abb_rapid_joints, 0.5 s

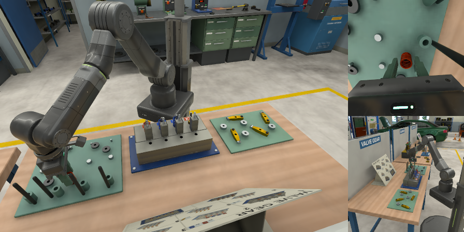R joints -3 51 63 0 65 45, 675 -35 34, 0 0 -100, 67 74 0, 41. Torso joints 425. Base. Camera 819 437 561, -70 -34 -63, -43 90 -1
MoveAbsJ [-2.9,51.3,63.4,-0.2,65.3,45.0], vmax, fine, tool0;
g_MoveTo 40.7;
Set_torso [425.1];
Set_base [0.0,0.0,0.0];

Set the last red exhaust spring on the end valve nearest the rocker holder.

MoveAbsJ [-2.9,50.6,63.3,-0.2,66.1,45.1], vmax, fine, tool0;
g_MoveTo 25.7;
Set_base [0.1,-0.1,0.0];
